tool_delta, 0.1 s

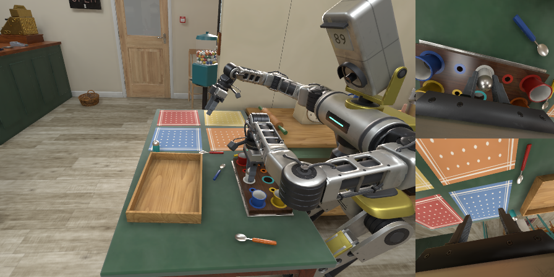R 21 383 1032, -47 88 -6, 11 0 -99, 60. L 177 494 671, 0 100 0, -8 0 100, 30. Base. Camera 543, 2 46 89, 100 -4 0

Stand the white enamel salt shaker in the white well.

L500500504500500500496 B500500500
